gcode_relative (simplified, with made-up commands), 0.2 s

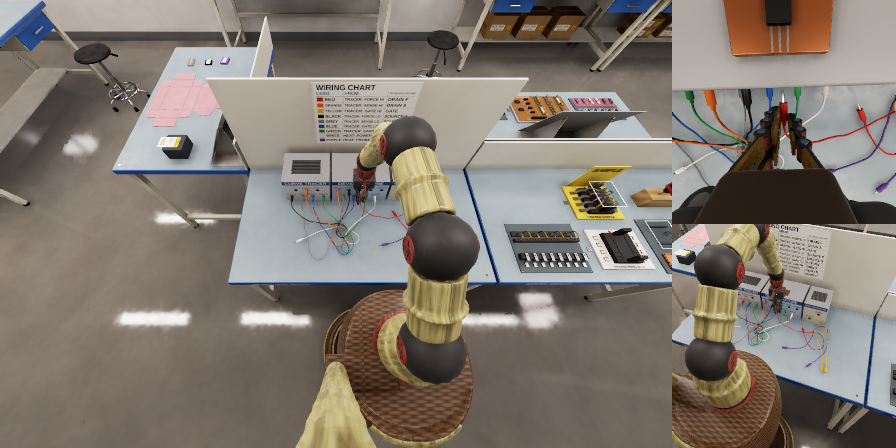R 667 71 103, 2 0 -100, 1 -100 0, 11. Base. Head 0 63. Camera 44 193 1084, 45 0 -90, 0 -100 0

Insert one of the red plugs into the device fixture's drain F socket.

G91 G1 X3.0 Y-0.1 Z1.3 A0.0 B0.0 C0.0 S0.0
